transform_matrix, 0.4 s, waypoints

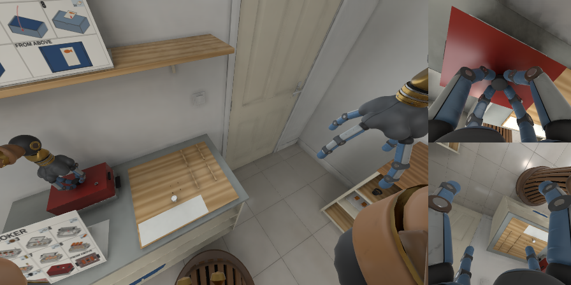R 355 -479 530, 0 0 -100, 0 100 0, 195, tips 0 -110 179, 109 0 179, 0 109 179, -109 0 179. L 584 655 169, 0 0 -100, 100 0 0, 32, tips 0 25 179, 26 0 179, 0 -26 180, -26 0 179. Base. Camera 112 -9 906, 66 -8 -75, -12 -99 0
right matrix: -1.000 0.000 0.003 0.355 0.000 1.000 -0.002 -0.479 -0.003 -0.002 -1.000 0.530; gripper: 0.195; thumb: 0.000 -0.110 0.179; index: 0.109 0.000 0.179; middle: 0.000 0.109 0.179; ring: -0.109 0.000 0.179
left matrix: 0.002 1.000 -0.001 0.584 1.000 -0.002 -0.002 0.655 -0.002 -0.001 -1.000 0.169; gripper: 0.032; thumb: 0.000 0.025 0.179; index: 0.026 0.000 0.179; middle: 0.000 -0.026 0.180; ring: -0.026 0.000 0.179
base: 0.000 0.000 0.000

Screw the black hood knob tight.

right matrix: -1.000 0.000 -0.002 0.355 0.000 1.000 -0.001 -0.479 0.002 -0.001 -1.000 0.530
left matrix: 0.002 1.000 -0.001 0.584 1.000 -0.002 -0.002 0.655 -0.002 -0.001 -1.000 0.170; gripper: 0.042; thumb: 0.000 0.032 0.178; index: 0.032 0.000 0.178; middle: 0.000 -0.033 0.179; ring: -0.032 0.000 0.178
base: 0.000 0.000 -0.001
